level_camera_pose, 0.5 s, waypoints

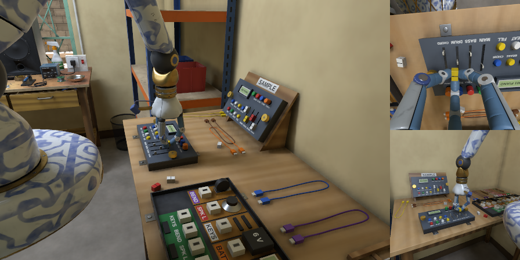R -79 370 687, 0 100 1, 27 -1 96, 10, tips 0 -14 146, 11 7 146, -10 6 146. Base. Camera 426, 1 43 90, 100 -1 0
R480593422500600501527499596010t500500500i500500500m500500500 B500500500

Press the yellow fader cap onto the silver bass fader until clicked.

R470591427500600501519499598000t500507498i494494497m506497498
